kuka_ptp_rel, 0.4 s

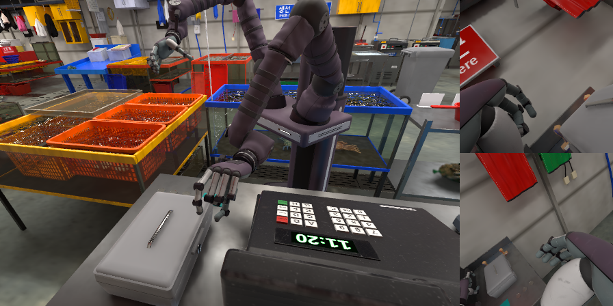R joints 0 3 2 104 44 38 -4, 566 -110 365, 0 87 -50, 99 -6 -12, 114, tips 15 -24 137, 21 109 141, 4 109 141, -13 110 136, -28 111 118. L joints 3 42 -11 106 18 -65 -28, 723 439 121, 66 44 -61, -59 -20 -78, 36, tips 15 -6 129, 15 -78 130, 7 -35 80, -9 -32 70, -22 -32 63. Torso joints 534. Camera 857 772 476, -44 -75 -49, -85 52 -4

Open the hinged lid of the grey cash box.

R: PTP_REL {A1 0.00, A2 -0.12, A3 0.00, A4 0.10, A5 0.02, A6 0.00, A7 -0.02}
L: PTP_REL {A1 1.65, A2 7.36, A3 0.77, A4 -8.74, A5 0.12, A6 1.30, A7 -0.05}
L: GRIP(36.2)
